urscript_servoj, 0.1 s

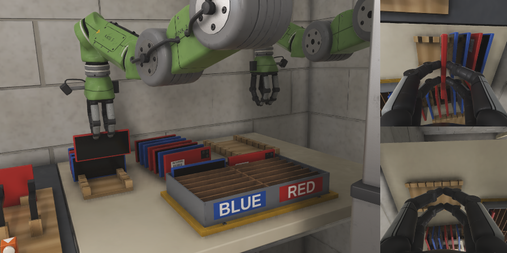R joints 19 -18 83 46 123 144 -64, 472 -333 171, 0 0 -100, -98 22 0, 0, tips 18 -7 146, 18 6 146, -18 7 146, -18 -6 146. L joints 2 -6 65 50 48 -128 -149, 559 203 142, 12 -3 -99, 96 -23 12, 4, tips 19 10 145, 18 -10 146, -18 -10 145, -18 10 146. Torso joints 810. Base. Camera -255 531 317, 78 -59 -20, -61 -79 -4
servoj([0.3365, -0.3192, 1.4539, 0.8041, 2.1419, 2.5220, -1.1166]) # right
rq_move(255) # right
set_thumb([0.018, -0.007, 0.146]) # right
set_index([0.018, 0.006, 0.146]) # right
set_middle([-0.018, 0.007, 0.146]) # right
set_ring([-0.018, -0.006, 0.146]) # right
servoj([0.0268, -0.1025, 1.1421, 0.8723, 0.8323, -2.2417, -2.5957]) # left
rq_move(246) # left
set_thumb([0.019, 0.010, 0.145]) # left
set_index([0.018, -0.010, 0.146]) # left
set_middle([-0.018, -0.010, 0.145]) # left
set_ring([-0.018, 0.010, 0.146]) # left
set_torso([0.810])
set_base([0.000, 0.000, 0.0000])

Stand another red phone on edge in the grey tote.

servoj([0.3372, -0.3216, 1.4553, 0.8059, 2.1421, 2.5221, -1.1172]) # right
set_thumb([0.018, -0.005, 0.144]) # right
set_index([0.018, 0.002, 0.145]) # right
set_middle([-0.018, 0.004, 0.144]) # right
set_ring([-0.018, -0.002, 0.144]) # right
servoj([-0.0502, -0.2550, 1.2810, 0.9278, 0.8804, -2.3275, -2.4632]) # left
rq_move(255) # left
set_thumb([0.018, -0.009, 0.135]) # left
set_index([0.018, 0.019, 0.128]) # left
set_middle([-0.018, 0.019, 0.129]) # left
set_ring([-0.018, -0.018, 0.129]) # left
